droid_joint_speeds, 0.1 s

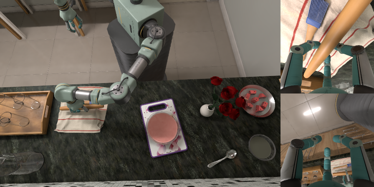R joints 107 52 -81 127 -113 126 113, 370 -228 1109, 0 0 -100, -17 99 0, 34, tips 0 -25 147, 21 12 146, -22 13 147. L joints 90 31 -91 73 -129 109 126, 609 226 961, 3 6 -100, -48 88 4, 34, tips 0 24 145, 24 -14 146, -21 -11 145. Torso joints 384. Base. Camera 422 667 1899, -17 -32 -93, -83 56 -4

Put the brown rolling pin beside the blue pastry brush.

[0.00, 0.00, 0.00, 0.00, 0.00, 0.00, 0.00, 0.77, 0.000, 0.000, 0.000, 0.000, 0.000, 0.000, 0.000, 0.000, 0.000, -0.11, -0.04, 0.01, -0.03, -0.03, -0.10, 0.07, 0.87, 0.000, 0.000, 0.000, 0.000, 0.000, 0.000, 0.003, -0.009, 0.006, 0.000, 0.000, 0.000, 0.00]
